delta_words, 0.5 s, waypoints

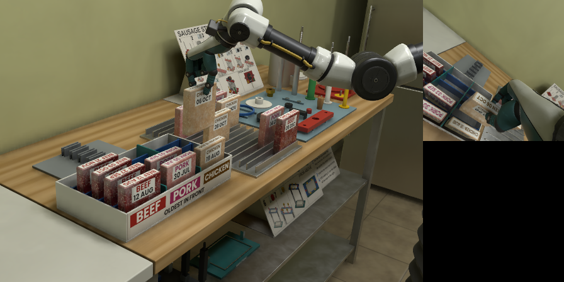R -3 387 1249, 2 100 -1, -82 2 57, 8, tips 15 30 124, 15 62 125, 6 45 63, -10 43 56, -22 41 51. Base. Camera 638, 2 39 92, 100 -6 0

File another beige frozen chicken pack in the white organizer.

R left 6 down 72 away 3 close 8t501514496i502486495m500499501r500499500l501499501 B500500500
